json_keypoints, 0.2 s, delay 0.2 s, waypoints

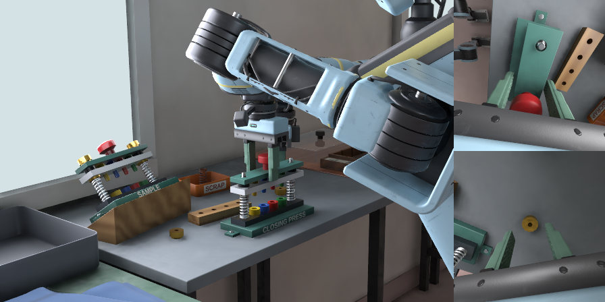R 542 -249 55, 0 1 -100, 48 -87 -1, 50. L 477 -41 112, -1 -1 -100, 98 -19 -1, 50. Base. Camera -260 1271 518, 52 -82 -23, -85 -53 -2
{"right": {"points": [542.9, -251.1, 174.7, 525.6, -218.9, 55.2, 559.3, -279.9, 54.2]}, "left": {"points": [478.2, -40.1, 231.7, 511.0, -47.9, 111.4, 442.5, -34.4, 112.1]}, "base": [0.0, 0.0, 0.000]}

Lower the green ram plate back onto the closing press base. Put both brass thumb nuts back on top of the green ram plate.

{"right": {"points": [543.0, -251.0, 174.2, 526.2, -218.9, 54.7, 559.4, -280.1, 53.8]}, "left": {"points": [498.4, -15.8, 281.7, 530.3, -27.3, 161.4, 463.7, -6.4, 162.0]}, "base": [-0.2, 0.1, 0.000]}
